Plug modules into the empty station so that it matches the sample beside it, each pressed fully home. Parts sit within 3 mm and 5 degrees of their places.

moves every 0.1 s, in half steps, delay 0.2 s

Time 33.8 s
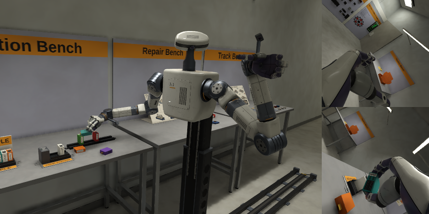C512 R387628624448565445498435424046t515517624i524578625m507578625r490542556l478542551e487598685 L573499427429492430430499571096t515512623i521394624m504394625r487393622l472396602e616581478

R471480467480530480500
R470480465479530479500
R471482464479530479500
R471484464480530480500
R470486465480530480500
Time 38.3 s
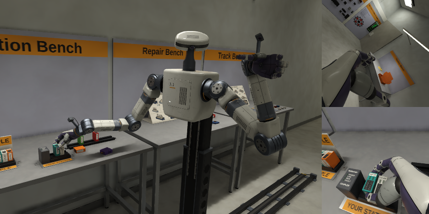C512 R352642585447572456435499576046t516517624i524578625m507578625r490542556l478542551e458616639 L573499427429492430430499571096t515512623i521394624m504394625r487393622l472396602e616581478

R499530498504496502500
R499532498504496502500
R500532500
hold
hold
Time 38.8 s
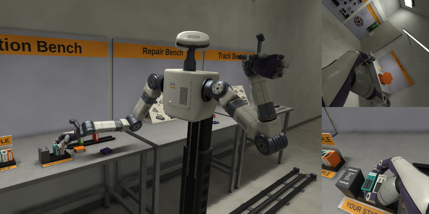C512 R352644585446571455433496574046t519517624i524579625m507578625r490542556l478542551e459616640 L574499427429492430430499571096t515512623i521394624m504394625r487393622l472396602e616581479

R499506498499504493500
R499492498496506490500e490496495
R496490498496506493500e490494495
Re494496500
R500494500
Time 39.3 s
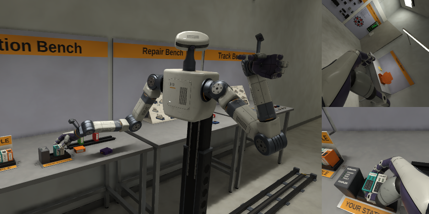C512 R352643585447573456436500576046t516517624i524578626m507578625r490542556l478542551e458616639 L573499427429493430430499571096t515512623i521394624m504394625r487393622l472396602e616581478

hold
Rt506545483r500501500
Rt503524495i499488498m499488497
Rt501500500i500500501m500499500r500499500
Rt500498500i500502500m500502500r500499500
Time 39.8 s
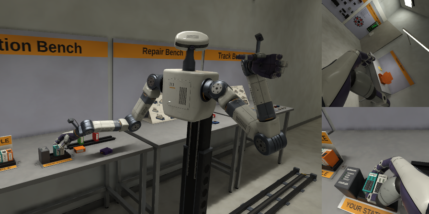C512 R352643585447573456436500577047t515516624i524578626m507578625r490543556l478542551e458616639 L573498427429493430430499571096t515512623i521394624m504394625r487393622l472396602e616581478

Rt500497500i500504500m501504500
Rt501489499i500510499m500510499r500499502l500499501
Rm500509500r500499506l501498505
Rt500496500i500502500m499503500l500499504
Rt499502500m500498500l501498504
